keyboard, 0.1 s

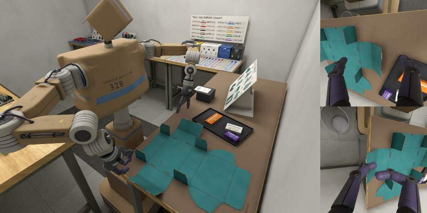R -165 592 442, 19 94 28, 53 -34 78, 0, tips 0 0 146, 0 11 108. L 115 591 860, -19 94 -29, 52 34 78, 126, tips 0 75 146, 0 -74 146. Base. Camera 719, -2 55 83, 100 5 0

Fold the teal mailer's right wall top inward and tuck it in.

R> d6 f4 s9 i4 e5 j1 L> a6 s19 i1 e1 l2
